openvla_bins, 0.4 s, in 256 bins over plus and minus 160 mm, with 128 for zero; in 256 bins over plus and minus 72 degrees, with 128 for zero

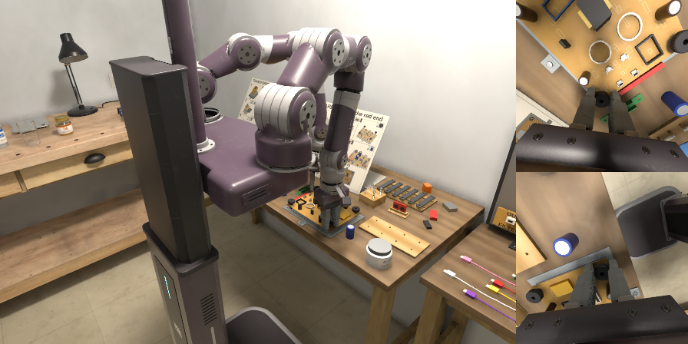R 222 157 1044, 6 88 47, -91 24 -34, 24. L 216 54 1233, 6 88 47, -97 -6 22, 24. Base. Camera 678, -5 -88 -47

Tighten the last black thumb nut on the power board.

128 128 128 133 198 166 1 128 128 128 132 198 165 1 128 128 128
